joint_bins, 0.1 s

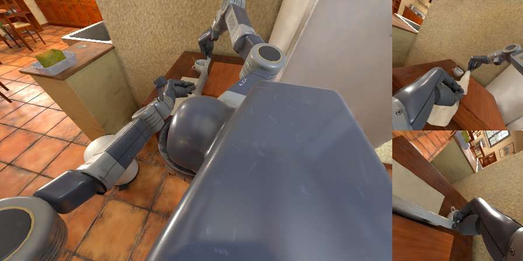R joints 105 100 -78 35 107 -71 -65, 198 -837 159, -10 -32 -94, 98 -21 -4, 0, tips 14 39 126, 19 54 126, 2 49 126, -12 47 122, -28 48 109. L joints -54 90 -110 37 48 7 134, 200 -547 157, -65 -72 -25, -72 69 -10, 0, tips 14 -40 125, 22 -49 125, 4 -51 126, -13 -47 122, -27 -49 110. Torso joints 551. Camera 52 -80 478, 17 -62 -77, -96 -27 0

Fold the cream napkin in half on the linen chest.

128 127 129 128 127 128 128 0 128 128 128 128 128 128 128 128 128 128 128 128 128 128 128 128 127 128 128 128 128 127 0 128 128 128 128 128 128 128 128 128 128 128 128 128 128 128 129
